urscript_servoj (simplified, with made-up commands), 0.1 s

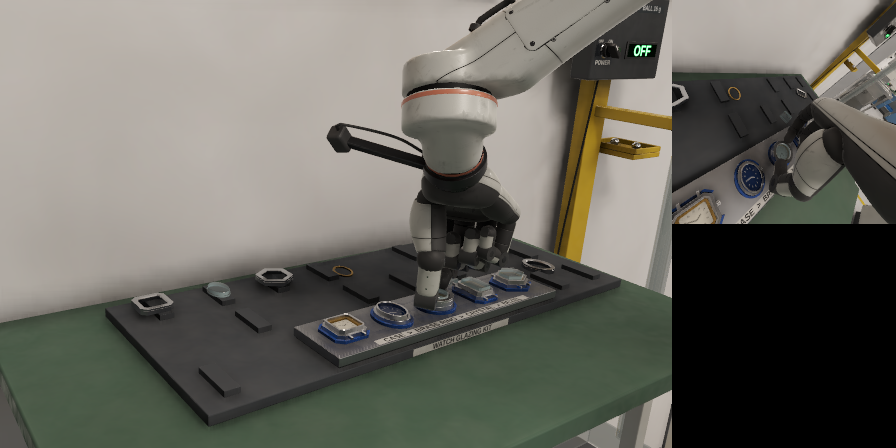R joints -58 33 98 -63 72 102, 477 408 35, 0 0 -100, 77 -63 0, 20, tips 24 38 155, 24 95 157, 9 64 90, -14 61 80, -32 60 73. Torso joints 523. Base. Camera -233 758 370, 91 -28 -30, -28 -96 5
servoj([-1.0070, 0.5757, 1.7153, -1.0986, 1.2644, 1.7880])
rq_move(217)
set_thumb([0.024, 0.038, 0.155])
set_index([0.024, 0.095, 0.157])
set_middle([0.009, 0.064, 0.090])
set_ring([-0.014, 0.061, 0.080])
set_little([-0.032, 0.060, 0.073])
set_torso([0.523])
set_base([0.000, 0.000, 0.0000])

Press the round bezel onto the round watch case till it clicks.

servoj([-1.0076, 0.5812, 1.7142, -1.0988, 1.2612, 1.7917])
rq_move(245)
set_thumb([0.024, 0.042, 0.153])
set_index([0.025, 0.090, 0.155])
set_middle([0.009, 0.064, 0.089])
set_ring([-0.014, 0.061, 0.079])
set_little([-0.031, 0.060, 0.073])
